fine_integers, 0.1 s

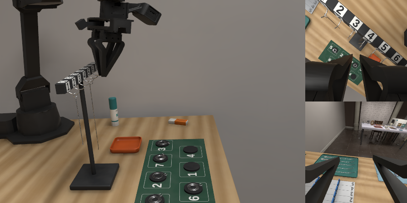R 251 -474 1112, 93 -1 -36, 4 -99 14, 66. L 363 172 1047, -15 -8 -99, -53 85 1, 14. Camera 489 -405 1157, -5 95 -30, 100 4 -7
25054,-47357,111225,25123,1674,17183,6600,36252,17214,104740,8164,-28599,584,1368

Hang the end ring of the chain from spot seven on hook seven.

25047,-47343,111216,25142,1674,17182,6600,38185,17687,105050,9336,-29003,1430,1367
